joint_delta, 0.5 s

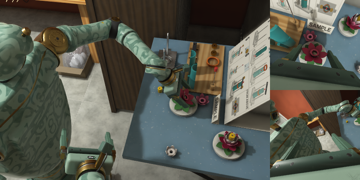R joints 62 25 -20 112 -90 115 -45, 341 -80 1224, -48 82 -31, 85 35 -39, 110. L joints 51 59 -53 109 -164 82 29, 557 336 921, 59 7 -80, 10 -99 -1, 86. Torso joints 322. Camera 629 -407 1946, -22 56 -80, 96 29 -7

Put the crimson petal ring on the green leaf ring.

R505497498497499500502500 L510503469485510480515487 T498
